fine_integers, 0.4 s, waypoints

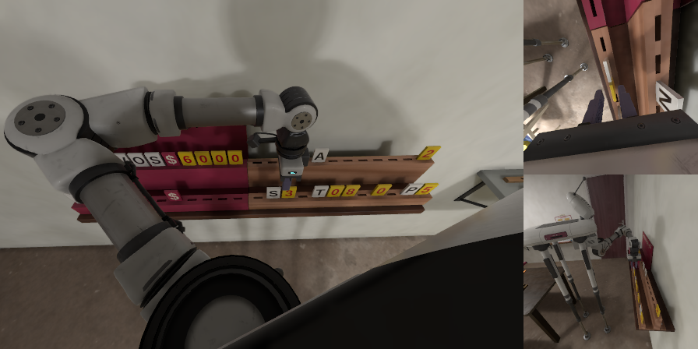R 507 -213 988, -1 0 -100, 93 -37 -1, 26. Base. Head -23 52. Camera 239 -29 1428, 56 -24 -79, -39 -92 0
50707,-21282,98789,-25930,-17660,128,2611,0,0,0,-3998,9112

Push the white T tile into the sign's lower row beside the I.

47540,-29539,97738,-25956,-17678,159,2611,-4,-10,0,-3984,9109
